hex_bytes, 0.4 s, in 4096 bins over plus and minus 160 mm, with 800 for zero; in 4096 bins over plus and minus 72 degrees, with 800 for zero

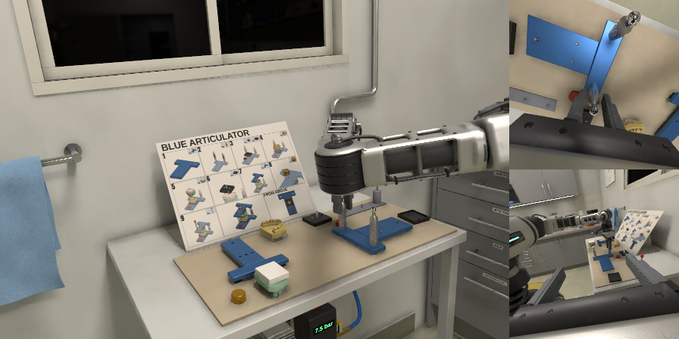R 633 205 1031, -91 15 -38, -39 -6 92, 110. L 195 387 945, -1 100 1, -82 0 -57, 29. Base. Camera 474, -2 28 96, 100 8 0

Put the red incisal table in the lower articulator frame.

8008008008008008000007DC7EA5AB7FE80C72F872800800800
